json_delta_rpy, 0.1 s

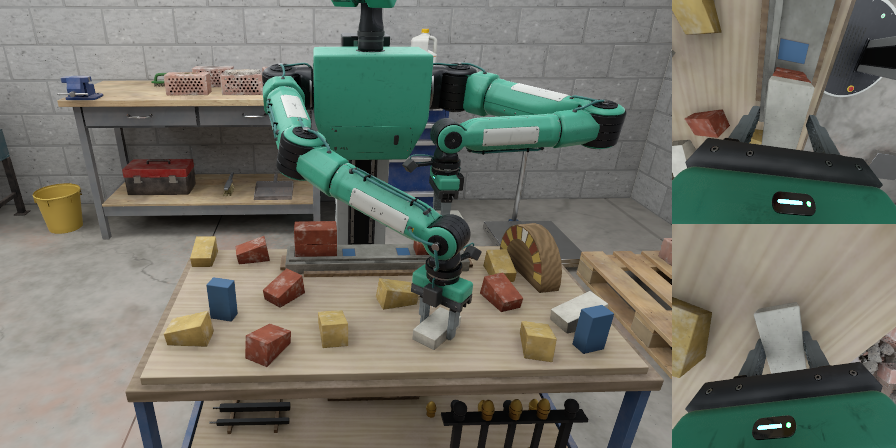R 694 89 33, -1 1 -100, 69 73 0, 52. L 405 151 145, 1 0 -100, -100 1 -1, 70. Base. Camera 1513 -155 661, -90 4 -43, 4 100 0

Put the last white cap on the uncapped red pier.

{"right": {"position": {"x": 0.1, "y": -0.1, "z": 14.0}, "grip": 0.38}, "left": {"position": {"x": 1.6, "y": 0.6, "z": 9.4}, "rotation": {"roll": -0.1, "pitch": 0.1, "yaw": 0.5}}}
